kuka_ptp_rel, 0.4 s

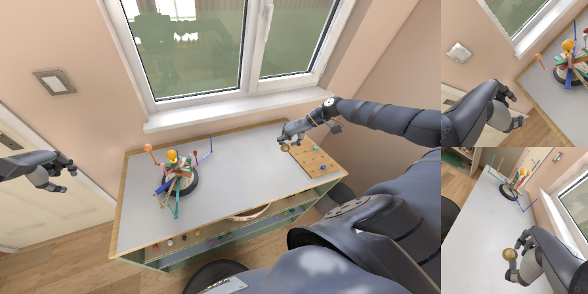R joints 11 95 -30 86 136 -61 -83, 416 -512 148, 1 1 -100, 51 86 1, 13, tips 17 26 106, 18 64 107, 6 44 65, -10 41 58, -21 41 53. L joints 53 60 -34 122 67 -84 28, 501 252 270, 2 -1 -100, -94 33 -2, 20, tips 15 -22 125, 15 -72 126, 6 -43 74, -10 -40 66, -21 -39 60. Torso joints 712. Base. Head -26 46. Camera 123 -35 625, 63 -30 -72, -43 -90 0

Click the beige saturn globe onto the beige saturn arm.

R: PTP_REL {A1 2.95, A2 -5.76, A3 9.85, A4 10.32, A5 -14.38, A6 -2.30, A7 20.24}
R: GRIP(8.0)
R: SET_thumb({thumb_x 0.5, thumb_y 0.0, thumb_z 1.1})
R: SET_index({index_x 0.2, index_y -1.8, index_z 1.6})
R: SET_middle({middle_x 0.0, middle_y -0.5, middle_z 9.7})
R: SET_ring({ring_x -0.1, ring_y -0.9, ring_z 7.7})
R: SET_little({little_x -0.6, little_y -2.0, little_z 7.0})
L: GRIP(20.2)
